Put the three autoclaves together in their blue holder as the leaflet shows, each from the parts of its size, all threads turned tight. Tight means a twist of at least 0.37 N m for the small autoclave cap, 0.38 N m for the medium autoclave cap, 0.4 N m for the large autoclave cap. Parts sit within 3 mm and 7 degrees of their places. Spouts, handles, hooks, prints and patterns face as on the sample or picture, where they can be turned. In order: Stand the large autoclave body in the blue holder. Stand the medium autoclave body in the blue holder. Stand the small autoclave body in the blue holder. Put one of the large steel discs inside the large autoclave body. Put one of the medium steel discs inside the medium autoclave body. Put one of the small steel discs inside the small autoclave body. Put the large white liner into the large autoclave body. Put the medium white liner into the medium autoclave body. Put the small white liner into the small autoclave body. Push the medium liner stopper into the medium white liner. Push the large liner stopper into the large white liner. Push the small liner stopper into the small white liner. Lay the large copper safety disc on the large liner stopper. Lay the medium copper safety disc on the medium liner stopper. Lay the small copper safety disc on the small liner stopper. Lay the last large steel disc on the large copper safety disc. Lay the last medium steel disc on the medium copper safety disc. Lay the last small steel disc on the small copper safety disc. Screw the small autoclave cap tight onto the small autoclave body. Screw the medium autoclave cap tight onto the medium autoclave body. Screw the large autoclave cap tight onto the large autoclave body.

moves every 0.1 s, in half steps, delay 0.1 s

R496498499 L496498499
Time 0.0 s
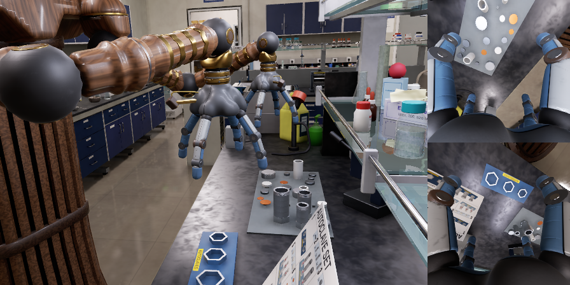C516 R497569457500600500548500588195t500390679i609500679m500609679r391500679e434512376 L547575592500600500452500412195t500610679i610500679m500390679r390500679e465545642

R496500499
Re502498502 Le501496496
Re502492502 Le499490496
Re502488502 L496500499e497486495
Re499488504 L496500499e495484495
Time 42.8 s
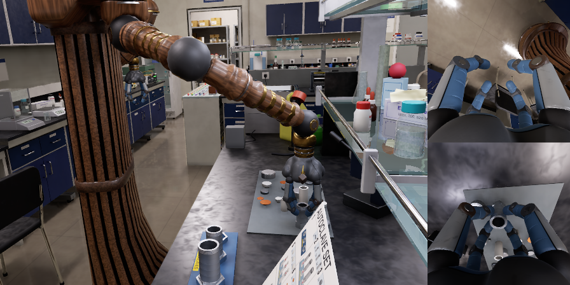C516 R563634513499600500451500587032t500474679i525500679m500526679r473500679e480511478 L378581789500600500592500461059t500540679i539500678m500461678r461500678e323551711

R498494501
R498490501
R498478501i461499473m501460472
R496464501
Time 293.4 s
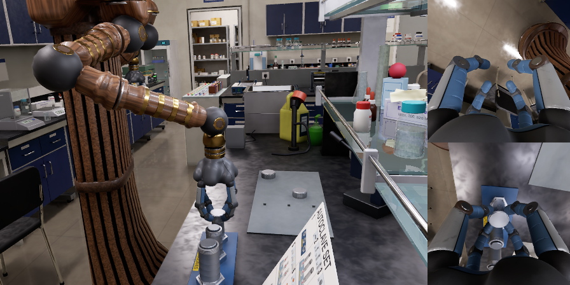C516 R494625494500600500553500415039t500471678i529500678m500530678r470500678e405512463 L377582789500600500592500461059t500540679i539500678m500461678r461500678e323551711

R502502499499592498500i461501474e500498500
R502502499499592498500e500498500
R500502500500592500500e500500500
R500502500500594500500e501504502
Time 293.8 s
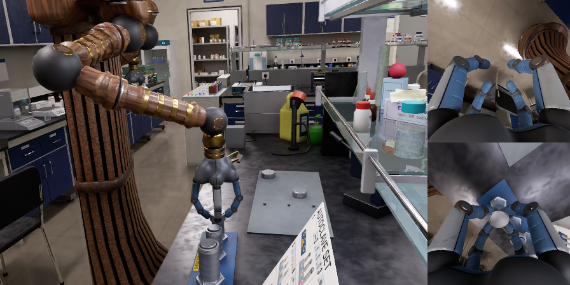C516 R494625494500600500485500401039t500471678i529501678m500530678r470500678e405512463 L377582789500600500592500461059t500540679i539500678m500461678r461500678e323551711

R500502500500594500500e498502501
R500502500500592500500e500500500
R500502500500590500500e500500500
R500502500500560500500e501504502
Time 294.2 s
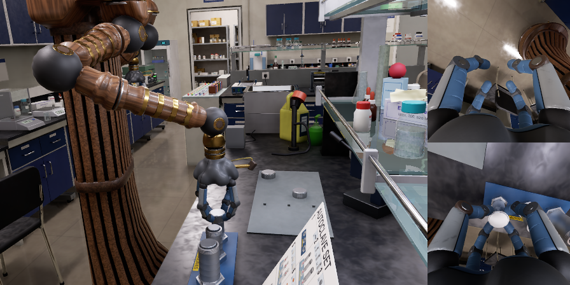C516 R494625494500600500424500435039t500471678i529501678m500530678r470500678e405512463 L377582789500600500592500461059t500540679i539500678m500461678r461500678e323551711

R500502500500524500500
hold
hold
R500502500498496501500t500516492i475500486m499473486r526501486
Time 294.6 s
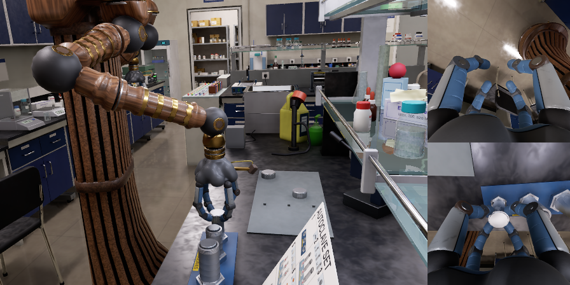C516 R494625494500600501417500443039t500471678i529501678m500530678r470500678e405512463 L377582789500600500592500461059t500540679i539500678m500461678r461500678e323551711

R498500501498492501500t500503499i495500498m500495498r505500498
R498498501500492500500t500499500i501500500m500501500r499500500
R500498503500490500500t500499500i501500500m500501500
R501496502500480500500t500499500i501500500m500501500r499500500e509482496
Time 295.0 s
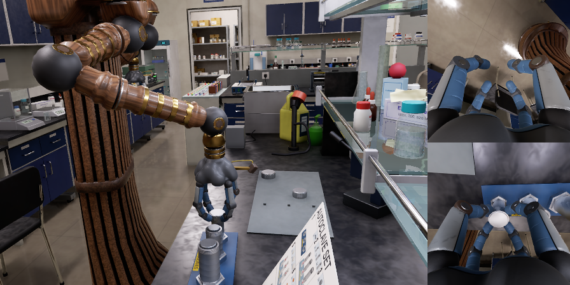C516 R494625494500600500421500439044t500469678i531501679m499532679r468500679e405511463 L378581789500600500592500461059t500540679i539500678m500461678r461500678e323551711

R501496502500464500500t500498499i502500499m500502499r499501499
R501498502500438500500t500493499i507500499m501507499r493501499
R498498501500412500500t500493500i507499500m501507499r493501499e530450490
R501498502500402500500i505499501m501505500r495500500
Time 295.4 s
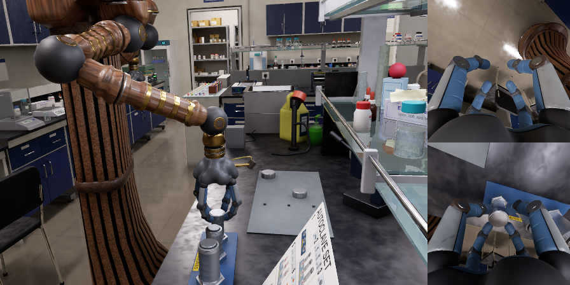C516 R494625494500600500457500410056t500462678i537501678m500538678r462500678e410504461 L377581789500600500592500461059t500540679i539500678m500461678r461500678e323551711

R501498502500402500500t500499501r498500501e540448493
R501500502500400500500m500500501
R501498502500400500500e539452496
R501498502500402500500
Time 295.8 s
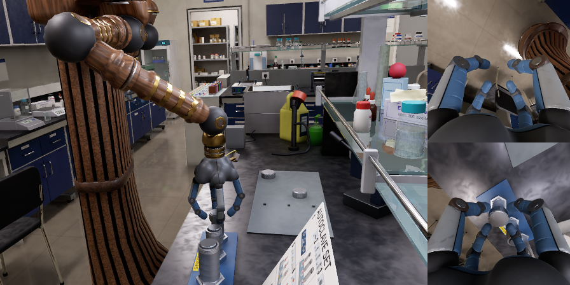C516 R494625494500600500532500405059t500461679i539500679m500540679r460500679e418493460 L378581789500600500592500461059t500540679i539500678m500461678r461500678e323551711

R501498502500402500500e540452500
R500498503500400500500t500499500
R500498503501400502500
R501500502501402502500e544458505
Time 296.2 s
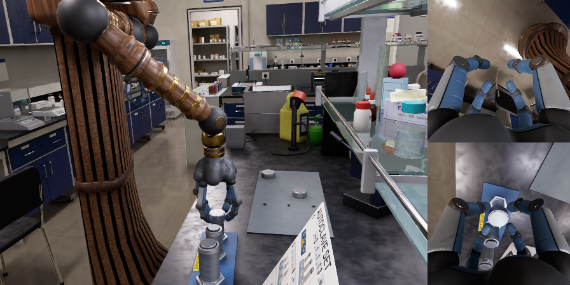C516 R494625494500600500589500454059t500461679i539500679m500539679r460500679e427483460 L378581789500600500592500461059t500540679i539500678m500461678r461500678e323551711

R500498500500402500500
R500498500500400500500e544458509
R500500503500400500500
R501498502500402500500e547462513
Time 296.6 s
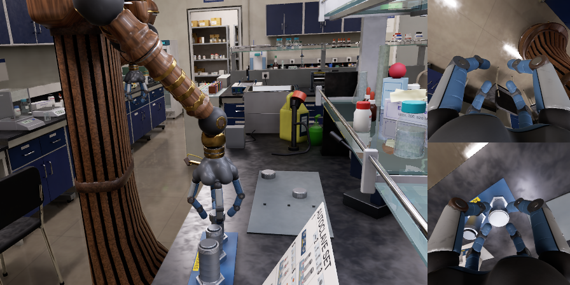C516 R494625494500600500596500529059t500460679i539500679m500539679r460500679e436474462 L378581789500600500592500461059t500540679i539500678m500461678r461500678e323551711

R501498502500402500500
R501498502500402500500e553464518
R498498501498406501500e541472515
R500498503498408501500e520488507
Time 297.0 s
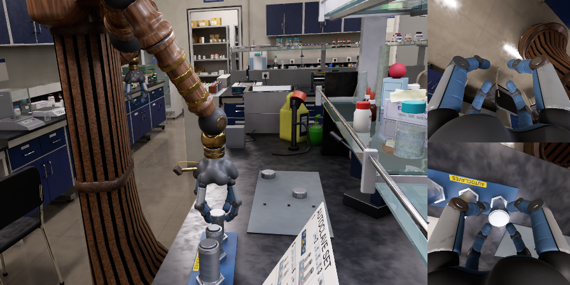C516 R494625494500600500542500591059t500460679i539500679m500539679r460500679e446466465 L378582789500600500592500461059t500540679i539500678m500461678r461500678e323551711

R498498501500410500500e504498502
R500498500500410500500e500500500
R498500501500410500500e500502500
R500500503500410500500e500502500
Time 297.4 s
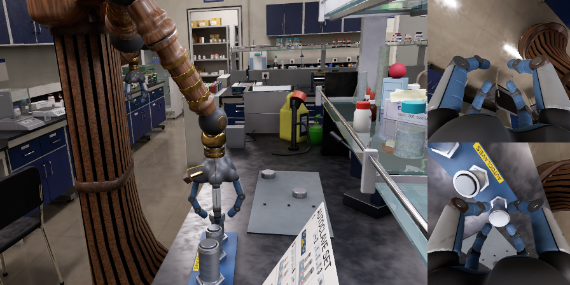C516 R494625494500600500483500598059t500460679i539500679m500539679r460500679e447466466 L378581789500600500592500461059t500540679i539500678m500461678r461500678e323551711

R501498502500410500500e500502500
R501498502500408500500e496502498
R500500503500408500500e499502498
R500500503499410498500e500500500
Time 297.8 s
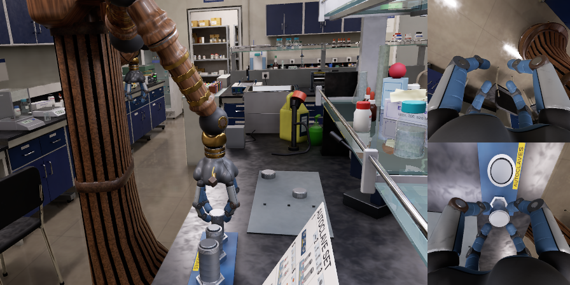C516 R494625494500600500423499563059t500460679i539500679m500539679r460500679e447466466 L378581789500600500592500461059t500540679i539500678m500461678r461500678e323551711

R500498500499410498500e497500500
R500498500500410500500e497500500
R500498503500410500500e500500500
R500498503500410500500e500500500
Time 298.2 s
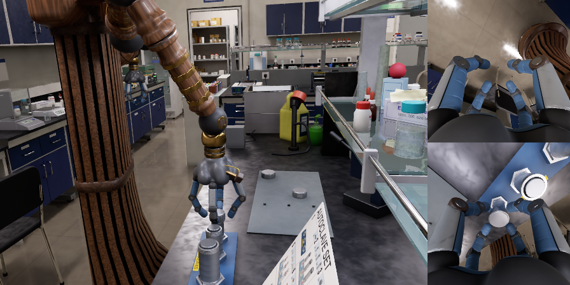C516 R494625494500600500401500490059t500460679i539500679m500539679r460500679e447466466 L378581789500600500592500461059t500540679i539500678m500461678r461500678e323551711

R500498500500410500500e500500500
R500500500500418500500e500502500
R500500503500452500500
R500498503
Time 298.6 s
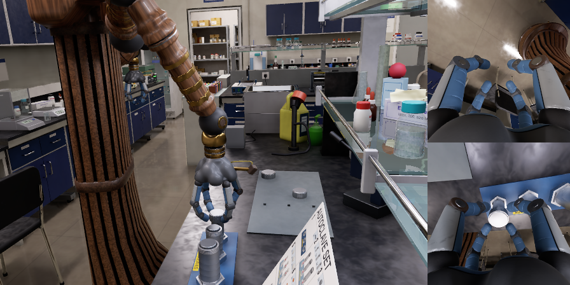C516 R494625494500600500416500446059t500460679i539500679m500539679r460500679e447466466 L378582789500600500592500461059t500540679i539500678m500461678r461500678e323551711

hold
hold
R501500502500502500500t500503500i497500500m500496500r504500500e485510494
R501500502500504500500t500505500i496500500m500495500r505500500e478516491
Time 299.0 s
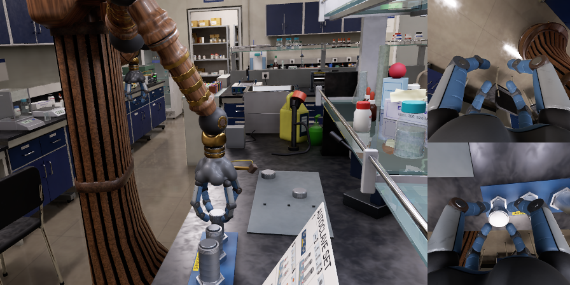C516 R494625494500600500416500446056t500462679i537500679m500538679r462500679e446467465 L378581789500600500592500461059t500540679i539500678m500461678r461500678e323551711

R498500501500506500500i495500500m500495500r505500500e476516491
R498498501500508500500t500505500i495500500m500495500r505500500e477516492
R498498501500520500500t500504500i495500500m500495500r505500500e474516492
R500498503500536500500t500504500i495500500m500494500r506500500
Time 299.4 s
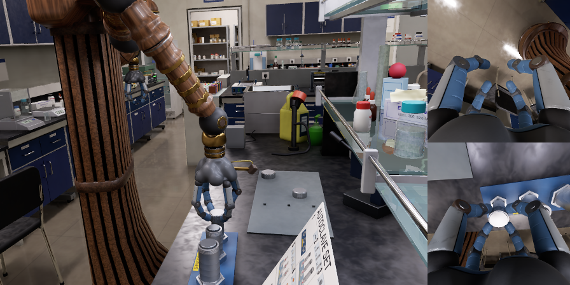C516 R494625494500600501411500454046t500467679i532500679m500533679r467501679e441470464 L378581789500600500592500461059t500540679i539500678m500461678r461500678e323551711

R501500502500564500500t500505500i499500500m500499499r501499499
R501502502500588500500t500505497i491500496m499490495r510499495
R500504500498598501500t500516491i475500487m499474486r525499486
R498504501498600501500t500525485i462501477m499461476r538499477
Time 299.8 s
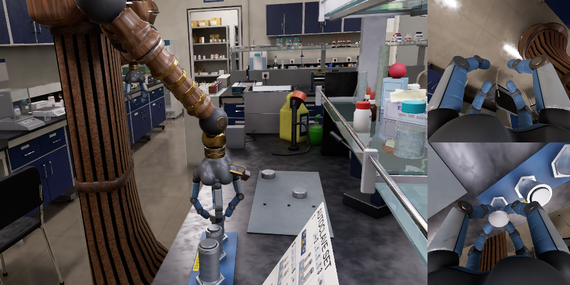C516 R494625494499600500401499513042t500470678i530499678m501531678r469500678e433477461 L378581789500600500592500461059t500540679i539500678m500461678r461500678e323551711

R500502503499594498500t500527484i460501474m499459473r541500474
R500500503499586498500i461501475m499459474
R501500502500586500500m498460474r540500475e478520497
R501500502500592500500i461502475
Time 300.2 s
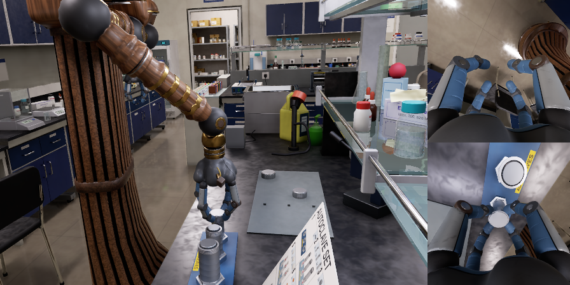C516 R494625494500600500432500574040t500471677i530499678m502530678r470501678e425485460 L377581789500600500592500461059t500540679i539500678m500461678r461500678e323551711

R501500502500598500500
R501500502500600500500
R501500502500600500500e464546502
R501500502500600500500
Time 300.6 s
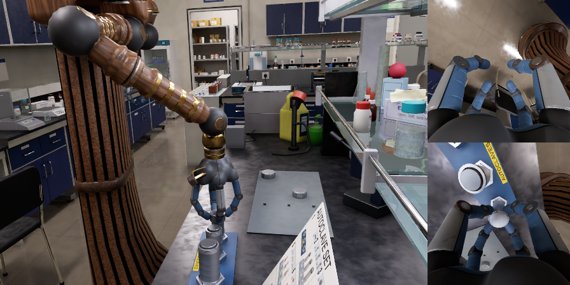C516 R494625494500600500502500600040t500471677i530499678m502530678r470501678e417494460 L377581789500600500592500461059t500540679i539500678m500461678r461500678e323551711

R501500502500598500500i461503474m496460474r539499475
R501500502500598500500
R501500502498600501500e468546507
R501500502498596501500
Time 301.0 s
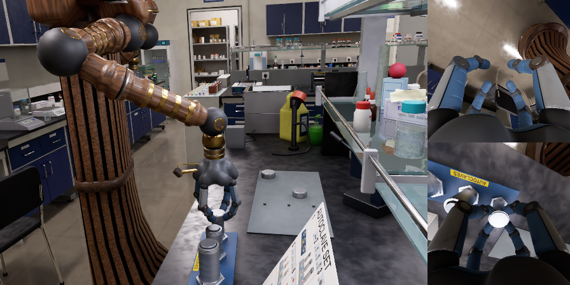C516 R494625494500600500571500570040t500471677i530499678m502530678r470501678e409505462 L377582789500600500592500461059t500540679i539500678m500461678r461500678e323551711

R501500502500592500500
R501500502500592500500e483528508
R501500502500590500500e498504501
R501500502498590501500e502498499
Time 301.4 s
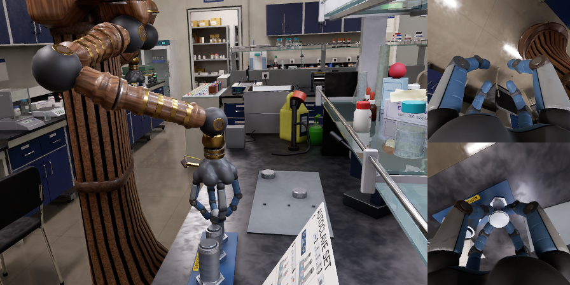C516 R494626494500600500600500507040t500471677i530499678m502530678r470501678e405512463 L377581789500600500592500461059t500540679i539500678m500461678r461500678e323551711

R501500502500590500500e500500500
R501500502500590500500e500500500
R501500502500592500500e500500500
R503500500500592500500e503502500
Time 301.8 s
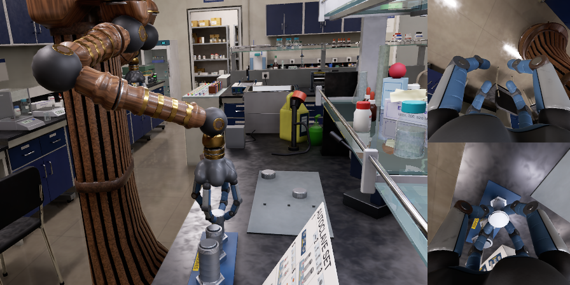C516 R494626494500600500581500441040t500471677i530499678m501530678r470501678e405512463 L377581789500600500592500461059t500540679i539500678m500461678r461500678e323551711

R500500500500590500500e503500500
R500500500500590500500e500498500
R500500500500590500500e500498500
R500500500500592500500i461503474m495460475r539499476e500500500
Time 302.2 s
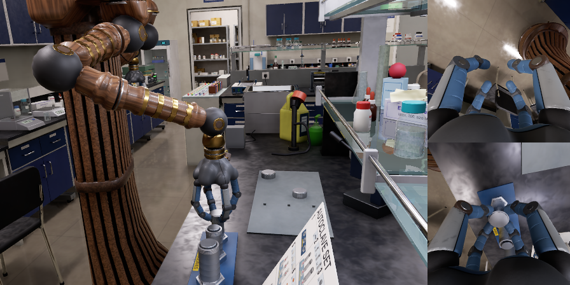C516 R494626494500600500523500403040t500471677i530499678m501530678r470501678e405512463 L377581789500600500592500461059t500540679i539500678m500461678r461500678e323551711

R500500500500592500500e500500500
R500500500500590500500e500500500
R501500502500590500500e500500500
R501500502500590500500e500500500
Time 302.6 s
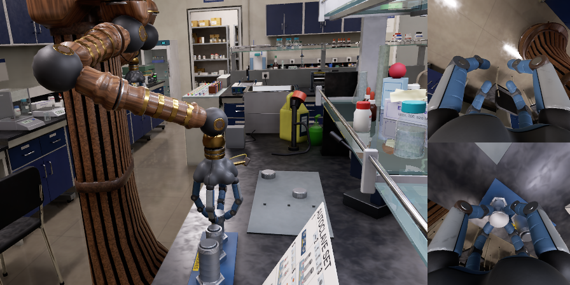C516 R494626494500600500455500411040t500471677i529500678m500530678r469500678e405512463 L377581789500600500592500461059t500540679i539500678m500461678r461500678e323551711

R501500502500590500500e497500500
R498500501500570500500e497498500
R498500501500534500500
hold
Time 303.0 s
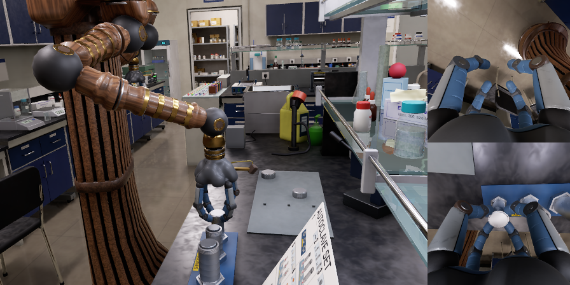C516 R494626494500600500417500444040t500471677i529500678m500530678r469500678e405512463 L378581789500600500592500461059t500540679i539500678m500461678r461500678e323551711

hold
R500498503500496500500t500520489i470502482m497469482r531500483
R501498502500492500500t500507497i489501495m499489495r511500495
R501496502499492498500t500499500i501500500m501500500r500501500
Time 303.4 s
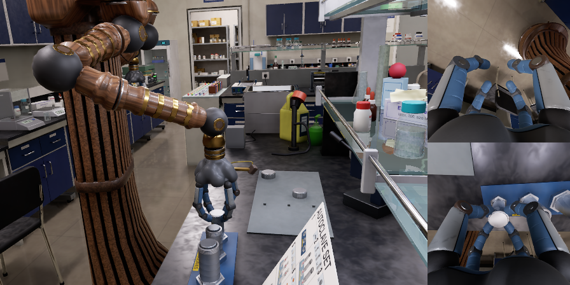C516 R494626494500600501419500441041t500470678i530500678m500531678r469500678e405512463 L377581789500600500592500461059t500540679i539500678m500461678r461500678e323551711

R500496503499492498500t500499500i501500500m500501500r499500500
R500496503500482500500t500499500i501500500m500501500r499500500
R501496502500464500500t500499499i501500499m500502499r499500499
R501498502500436500500t500495499i506500499m500506499r495501499e526460491
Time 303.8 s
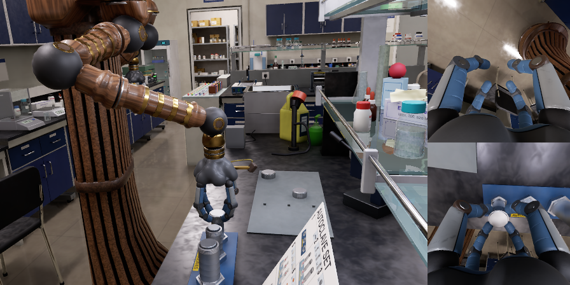C516 R494625494500600500430500429046t500467678i532500678m500533678r466499679e406509463 L377581789500600500592500461059t500540679i539500678m500461678r461500678e323551711

R500498500500412500500t500493500i507500500m500506500r493501500
R501498502500404500500t500495501i506500501r495500501e536448491
R500500503500402500500
R501498502500400500500t500499501e538450494
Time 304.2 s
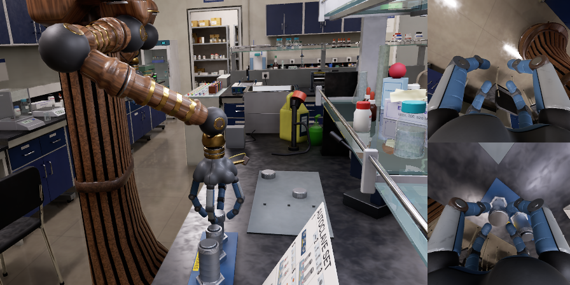C516 R494625494500600500493500400058t500461678i539500678m500539678r460500679e414498460 L377581789500600500592500461059t500540679i539500678m500461678r461500678e323551711

R501498502500400500500
R501498502500402500500e542452499
R501498502500402500500
R501498502500400500500e541454502
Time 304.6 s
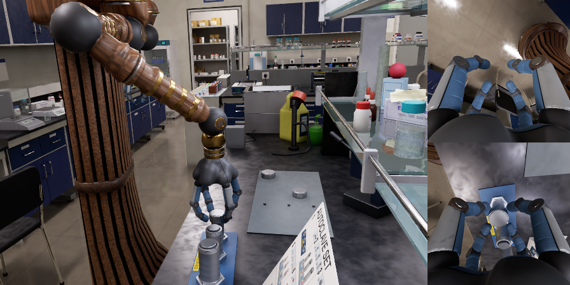C516 R494625494500600500565500424059t500460679i539500678m500539678r460500679e422488460 L378582789500600500592500461059t500540679i539500678m500461678r461500678e323552711

R500498503501400502500
R500500500501402502500e546456505
R500500500500402500500
R501498502500400500500e547460510
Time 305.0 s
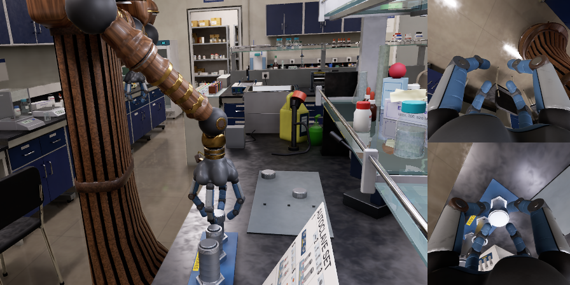C516 R494625494500600500600500500059t500460679i539500678m500539678r460500679e432478461 L378581789500600500592500461059t500540679i539500678m500461678r461500678e323551711

R500498503500400500500
R501498502500402500500e547460513
R500498503500402500500
R501498502500402500500e546464515
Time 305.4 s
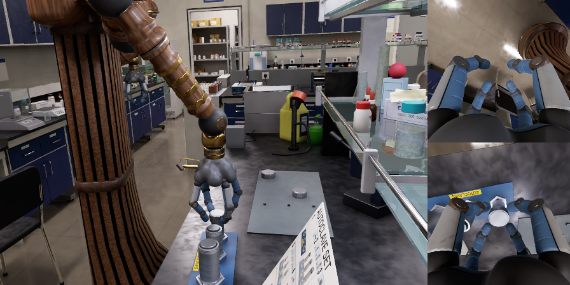C516 R494625494500600501578500562059t500460679i539500678m500539678r460500679e442470464 L378581789500600500592500461059t500540679i539500678m500461678r461500678e323551711

R500498500500406500500e538476514
R500498503498408501500e516490505
R498498501497410500500e500500500
R498498501500410500500e500500500
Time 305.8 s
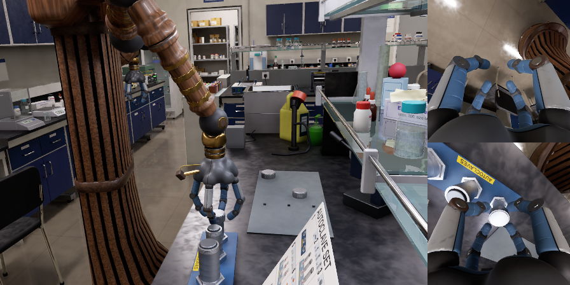C516 R494625494500600500509500600059t500460679i539500678m500539678r460500679e447467465 L378582789500600500592500461059t500540679i539500678m500461678r461500678e323551711

R498498501500410500500e500500500
R501498502500410500500e500500500
R501500502500410500500e500502500
R501500502500408500500e496502498
